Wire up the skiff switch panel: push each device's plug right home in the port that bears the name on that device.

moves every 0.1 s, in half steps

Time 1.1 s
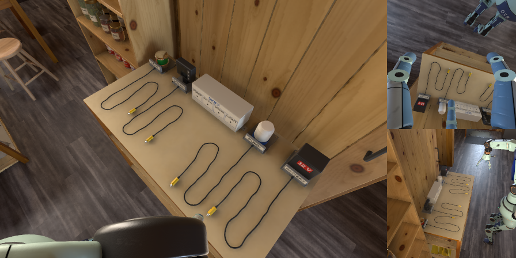C558 R493602247499600500446499584142t500418647i571541647m429541647e410516238

hold
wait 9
B503503504
B512509513
B523518524
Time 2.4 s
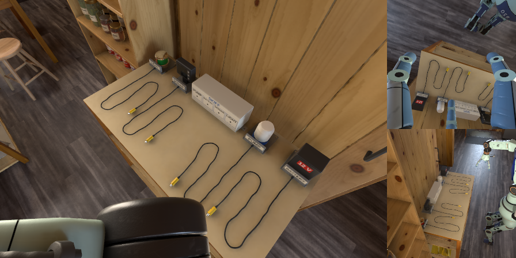C558 R493602252499600501444499583142t500418647i571541647m429541647e411516241

B533525534
B539530540
B540531542
B537529540
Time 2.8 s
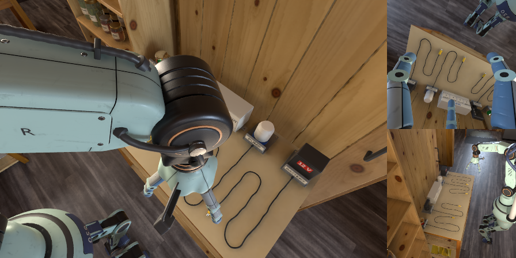C558 R497602285499600500434499575142t500418647i571541647m429541647e416516262

B530524533
B520516522
B508507509
hold
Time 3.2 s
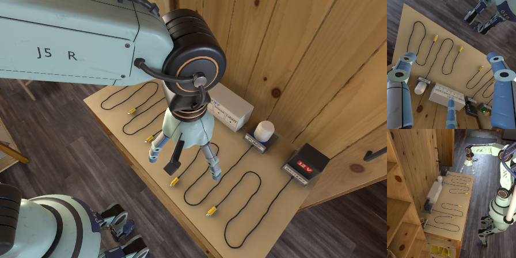C558 R497602300499600500430500572142t500418647i571541647m429541647e418516275

hold
hold
hold
hold
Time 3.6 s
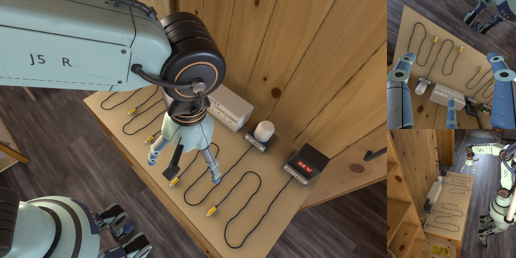C558 R497602299499600500430499572142t500418647i571541647m429541647e417516274

hold
hold
R498506504499498503500t500511500i491495500m509495500
R495512510t500512500i490494500m510494500
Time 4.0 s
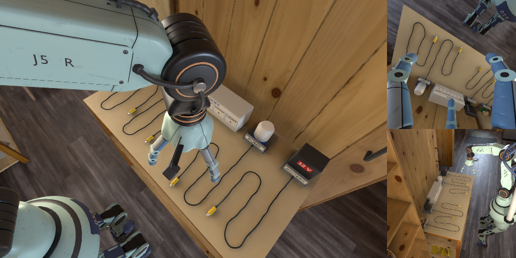C558 R497603300498600500430499571136t500424647i566538647m434538647e418516274

R490520518499496506500t500511500i491495500m509495500
R486526523498492508500t500507499i491495499m509495499
R486530527498492508500t500506500i491495500m509495500
R486532530498492508500t500505500i491495500m509495500
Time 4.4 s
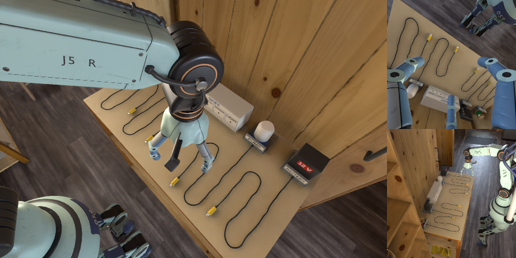C558 R494609305493600498427496568111t500435647i554531647m446531647e421517276

R483532529499492510500t500506500i490494500m510494500
R483532529497490511500t500507500i490494500m510494500
R483532529497490511500t500508500i490494500m510494500
R482534532496492509500t500508500i490494499m510494499
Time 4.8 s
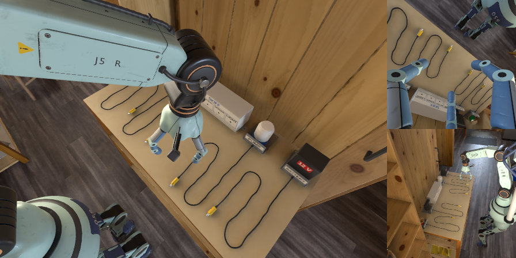C558 R490615310486599496423492563091t500442647i544526647m455526647e426519280

R482532532496492509500t500508500i490494495m510494495
R484532531497492511500t500508500i490494491m510494491
R484532531497492511500t500508500i489494487m511494487
R482532532496492509500t500511495i490494490m510494490
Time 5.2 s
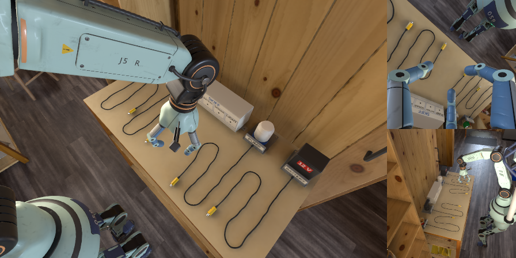C558 R486623318478597491420487558060t500453647i529517636m471517636e431522285

R482532532496492509500t500512491i490495494m510495494
R481532530496492509500t500512488i491495498m509495498
R481532530496492509500t500513490i495497499m505497499
R482530532496492509500i496497500m504497500
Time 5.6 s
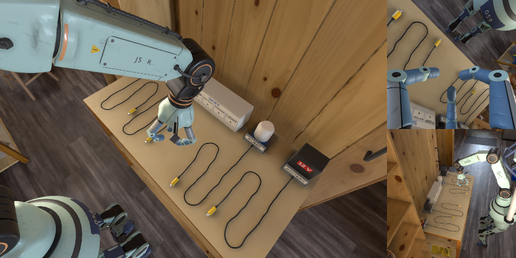C558 R481630324472595486417483553036t500469634i520512632m480512632e436526290

R482532532496492509500t500507497
R482532532496492509500t500505499
R482532532495494508500t500505500i499500500m501500500
R482530532495494508500t500505500
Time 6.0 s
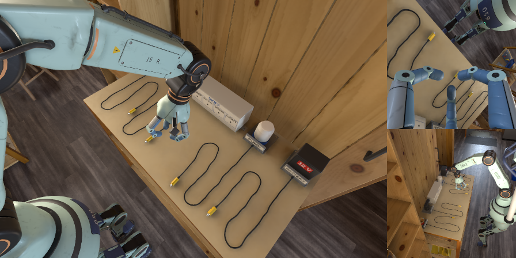C558 R477636331467593481415480550028t500476632i519511633m481511633e440531297

R481532530495492508500i498499499m502499499
R481532530495492508500t500504498i495497497m505497497
R482532532497494507500t500501500i500500501m500500501
R482532532497494507500t500500501i501501501m499501501
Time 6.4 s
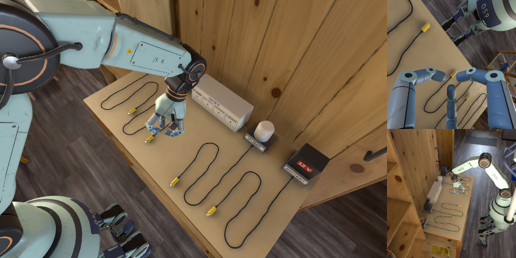C558 R473643338463590476414477546023t500480632i516509632m484509632e443536304

R482532532495494508500
R481534530495494508500
R481534530495494508500
R483534529494494506500
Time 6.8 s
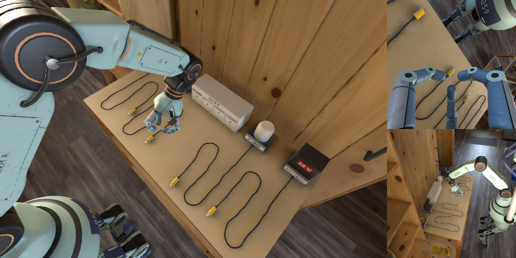C558 R469650345460587470413474542026t500479633i518511633m482511633e446543311

R483534529496494505500
R483534529496494505500
R485536528496494505500
R483538527496494505500
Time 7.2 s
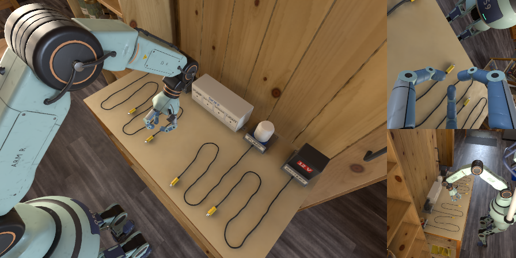C558 R466658351458584465412472539026t500479633i518511633m482511633e447551319

R484540524496496505500
R486540523496496505500
R492536517496498505500
R494534513498498504500
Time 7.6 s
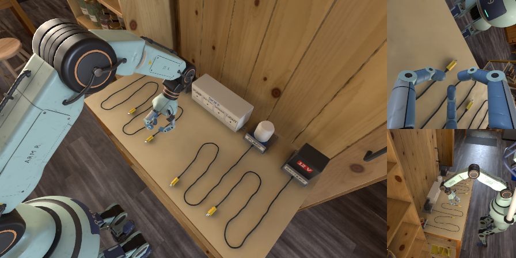C558 R463666355456581461412470538026t500479633i518511633m482511633e449560325

R495528508497498502500
R498522504
R499512503
R500506500
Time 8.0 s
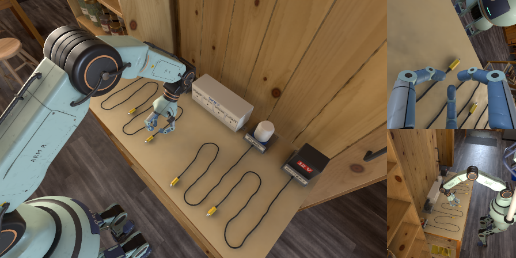C558 R462670356456580460412470538026t500479633i518511633m482511633e450564327

hold
hold
hold
R486504485500498500500
R472510473501494502500
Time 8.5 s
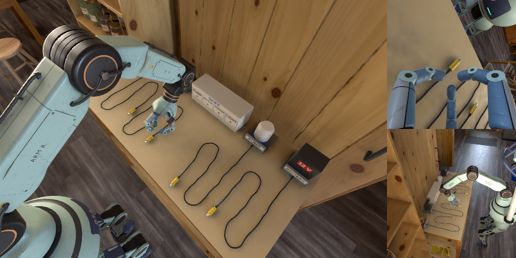C558 R461670354456580460412470537026t500479633i518511633m482511633e449563327

R471516471501494502500
R479520478498494501500
R486524485498494501500
R490528492500496500500t500505500i496497500m504497500
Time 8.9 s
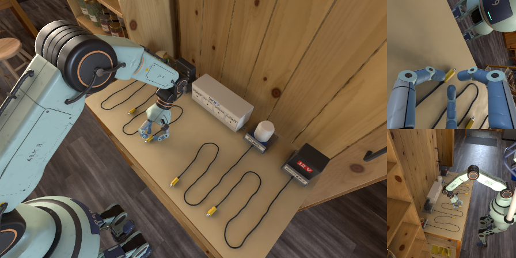C558 R456675349457579457411469533026t500479633i518511633m482511633e448562327

R495522496
R497512499t500505500i496497500m504497500
R500508500t500504500i495497500m505497500
R500508500t500504500
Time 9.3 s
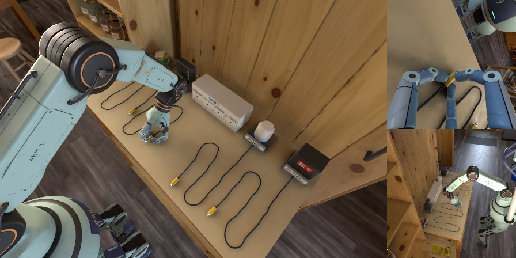C558 R456678349457580457410470533015t500485633i514508633m486508633e448563328

R498510501t500499500i495498500m500499500
R497512499t500501499i497499498m502498498
Rt500503497i494497496m505496496
Rt500503498
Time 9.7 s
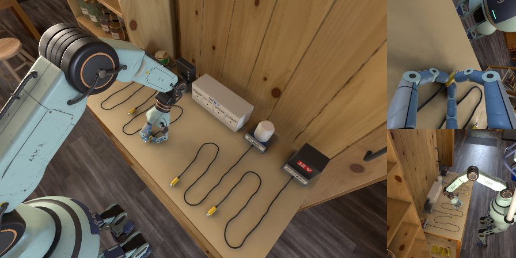C558 R456678349458580457410470533013t500485632i513507632m488508632e448563328

Rm504496497
R498508501i496498499
R498504501t500504498i496498499m505495496
R498496501
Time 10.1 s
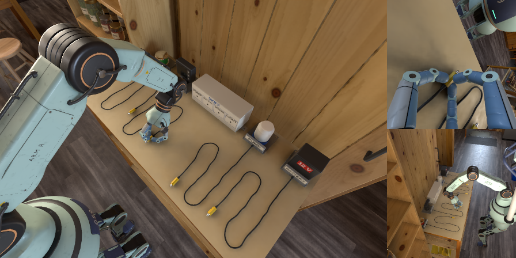C558 R456678349458580458410470533011t500486632i510506630m488508632e448563328

R498488501t500505497i496498499m507494495
R500480500
R499474498t500506496i497498499m508493494
R500472500
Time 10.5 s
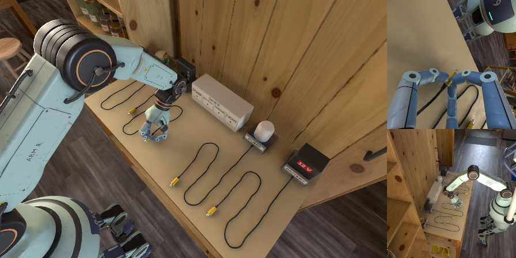C558 R456674349457580457411470533009t500485632i508505630m489508632e447561327

R500482500i498499500
Rm507492494
hold
hold
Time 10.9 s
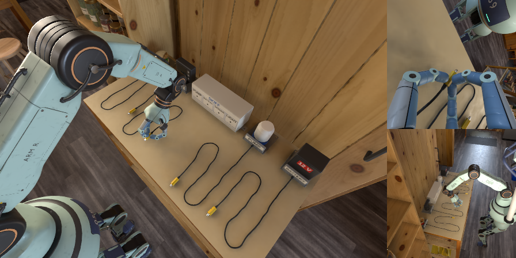C558 R456672349457580457411470533009t500485633i508505630m489508633e447559326

R503484501500506493500
R507470500502514485500
R513466499503526475500t500507495i499499500m507491493
R519470500503536467500
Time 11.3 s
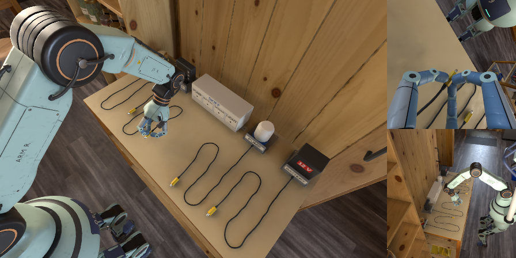C558 R457667349462585463412479542009t500485633i508505630m489508633e445553322

R523474500506544464500m507490492
R526478500506552461500t500508494i498498499m508489491
R528482499507556463500t500509493i497497499m509489490
R529484501510556466500m510488490
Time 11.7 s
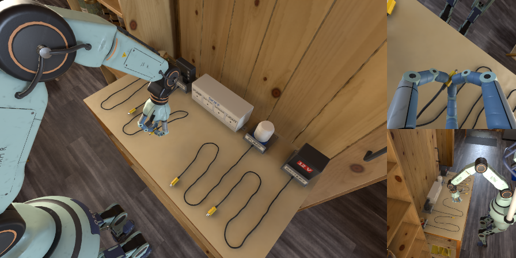C558 R463663349476595478430499572009t500485633i508505630m488508633e440542314

R527488502512558469500t500510493m510488489
R527490502513560471500
R530492503514560473500
R530492503515560474500
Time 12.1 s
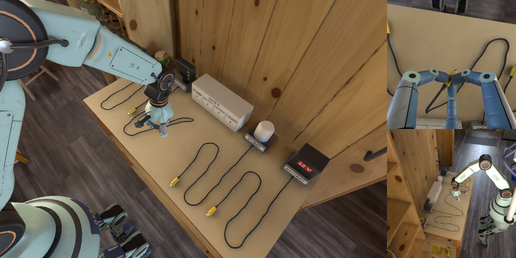C558 R470661350492599494468503595009t500485633i508504630m489508633e437535308

R530494503519560477500
R530496503521560480500i498499500
R533498503523562484500
R533498503525562487500
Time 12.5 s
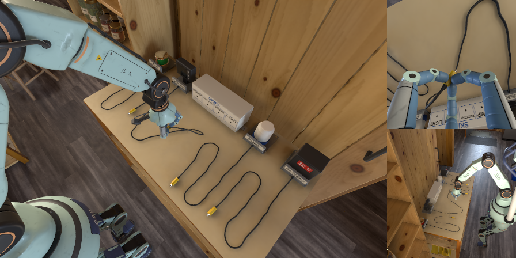C558 R477660351507599508514491599009t500485633i508504631m489508633e435531303

R531498504526562489500
R531500504529560489500
R534502505531560493500i499499501m509487489
R535502504532558495500
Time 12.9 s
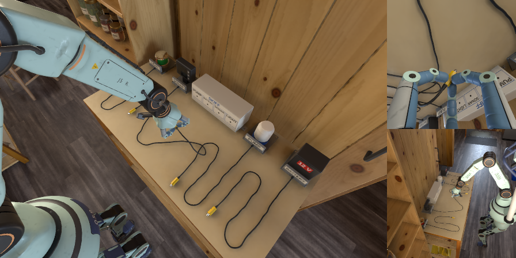C558 R485660353522595522554469578009t500485633i508504631m488508633e435530301

R535504507534558498500
R535504507535558500500
R536504506536554501500
R537506507537552503500
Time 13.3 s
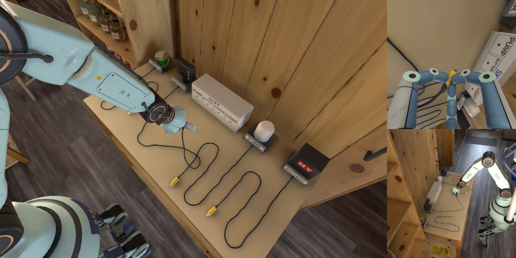C558 R493660355535588533580454539009t500485633i508504631m488507633e438532301

R539508509541550505500
R541510513542550507500
R544512515545548508500
R547514516545546508500t500510492
